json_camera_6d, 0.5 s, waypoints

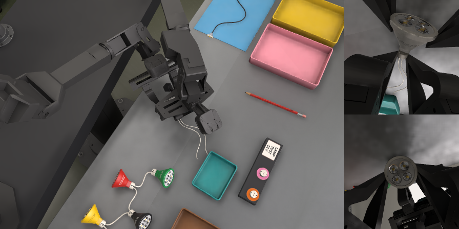R -5 -33 769, 42 85 32, 88 -46 8, 46. L 19 6 766, -12 47 87, 82 -44 35, 15. Camera 729, -4 -37 -93
{"right": {"position": [-0.005, -0.033, 0.769], "rotation": [-0.217, -0.248, 0.944, 0.883, -0.462, 0.082], "gripper": 0.046}, "left": {"position": [0.019, 0.006, 0.766], "rotation": [-0.554, -0.763, 0.332, 0.823, -0.444, 0.354], "gripper": 0.015}}

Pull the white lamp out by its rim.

{"right": {"position": [-0.055, -0.110, 0.783], "rotation": [-0.288, -0.252, 0.924, 0.801, -0.592, 0.088], "gripper": 0.036}, "left": {"position": [0.020, 0.008, 0.765], "rotation": [-0.557, -0.758, 0.340, 0.821, -0.443, 0.360], "gripper": 0.005}}
